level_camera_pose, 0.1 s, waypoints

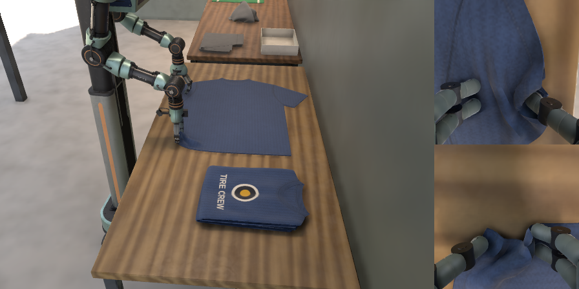R -161 907 1334, 0 100 0, 0 0 100, 46, tips 0 -28 143, 12 34 146, -12 36 146. L -188 907 1767, 1 100 0, -97 1 23, 47, tips 0 28 144, 12 -35 146, -12 -35 146. Base. Camera 924, 0 58 82, 100 0 0
R460727584500600500500500600046t500500500i500500500m500500500 L453727692501600500403501523047t500500500i500500500m500500500 B500500500

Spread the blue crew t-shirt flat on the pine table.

R460727584500600500501500600014t500515496i500484497m500482497 L453727692500600500403500523013t500483495i500518497m500518497
